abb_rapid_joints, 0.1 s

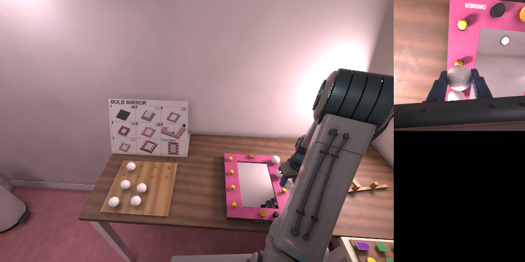R joints 29 33 -5 117 5 30 -42, 431 -245 101, 0 0 -100, -8 100 0, 39. Torso joints 523. Base. Camera 7 148 782, 75 -2 -67, -2 -100 0
MoveAbsJ [29.3,33.5,-4.8,117.2,4.9,29.6,-42.0], vmax, fine, tool0;
g_MoveTo 39.1;
Set_torso [523.5];
Set_base [0.0,0.0,0.0];

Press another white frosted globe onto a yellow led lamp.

MoveAbsJ [29.6,36.0,-4.4,117.3,5.2,26.9,-42.2], vmax, fine, tool0;
g_MoveTo 0.4;
Set_base [0.1,0.0,0.0];
